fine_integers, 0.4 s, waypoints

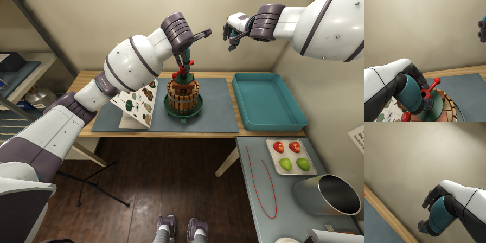R 828 -144 402, 46 0 -89, 84 33 44, 38, tips 22 29 153, 30 87 155, 5 87 155. L 723 58 332, 16 -20 -97, -89 -45 -6, 27, tips 22 -30 153, 30 -76 154, 6 -81 154. Base. Head 6 56. Camera 128 7 733, 56 6 -83, 11 -99 0
82838,-14441,40189,15806,22143,3859,3785,2154,2876,15333,3023,8682,15476,544,8721,15474,72336,5813,33214,25787,-16026,3696,2739,2200,-3044,15300,2962,-7591,15364,564,-8055,15365,0,0,0,1054,9779

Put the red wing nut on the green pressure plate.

82883,-14378,40135,15813,22146,3839,3884,2128,2821,15297,3020,8622,15471,547,8662,15468,71938,5865,32998,20508,-21538,3078,1286,2286,-5326,14643,2949,-6564,15047,650,-6992,14945,10,-4,1,1061,9773
